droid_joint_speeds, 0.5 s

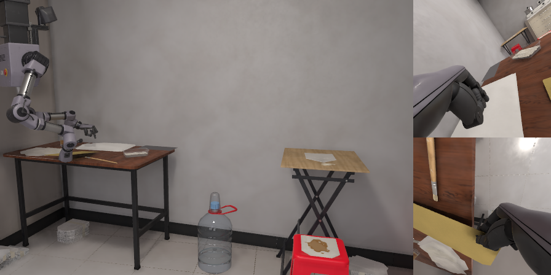R joints -34 17 104 66 -69 81, 179 -169 797, 10 99 -10, -1 -10 -99, 0, tips 15 42 124, 21 52 126, 5 52 124, -12 43 56, -28 40 50. L joints 1 -9 88 43 -43 -60, 524 83 848, 38 -28 -88, -71 52 -47, 0, tips 21 -44 80, 20 -47 125, 5 -44 74, -11 -40 66, -27 -38 60. Torso joints 570. Base. Camera -698 -2364 1279, 70 70 -17, 71 -71 0

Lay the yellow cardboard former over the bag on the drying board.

[0.02, -0.01, -0.04, 0.00, 0.00, -0.02, 1.00, 0.000, 0.000, 0.000, 0.000, 0.000, 0.000, 0.000, 0.000, 0.000, 0.000, 0.000, 0.000, 0.000, 0.000, 0.000, 0.01, 0.01, -0.03, 0.03, 0.02, -0.02, 1.00, 0.000, 0.000, 0.000, 0.000, 0.000, 0.000, 0.000, 0.000, 0.000, 0.000, 0.000, 0.000, 0.000, 0.000, 0.000, 0.034, 0.000, 0.000, 0.000]
